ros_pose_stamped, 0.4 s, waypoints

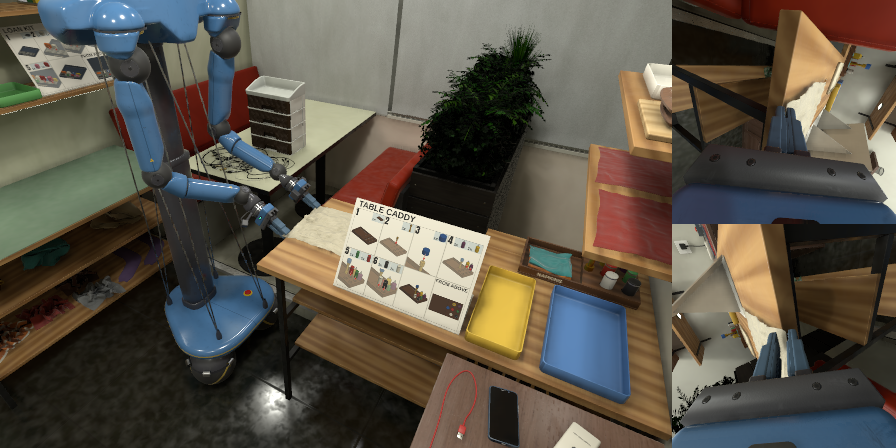R 452 -2 8, 87 -3 -50, -50 1 -87, 14. L 463 227 12, 86 -2 -50, 50 -1 87, 2. Base. Camera 1191 -1047 915, -37 74 -56, 89 46 2
right_pose: {position: {x: 0.4524, y: -0.0023, z: 0.0084}, orientation: {x: -0.604, y: 0.620, z: -0.360, w: 0.349}}
right_gripper: {position: 0.0140}
left_pose: {position: {x: 0.4632, y: 0.2272, z: 0.0116}, orientation: {x: 0.621, y: 0.604, z: 0.349, w: 0.357}}
left_gripper: {position: 0.0019}
base: {forward: 0.0000, left: 0.0000, turn_left: 0.000}

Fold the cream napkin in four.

right_pose: {position: {x: 0.4520, y: -0.0023, z: 0.0098}, orientation: {x: -0.603, y: 0.620, z: -0.361, w: 0.349}}
right_gripper: {position: 0.0000}
left_pose: {position: {x: 0.4629, y: 0.2272, z: 0.0120}, orientation: {x: 0.621, y: 0.604, z: 0.349, w: 0.357}}
left_gripper: {position: 0.0000}
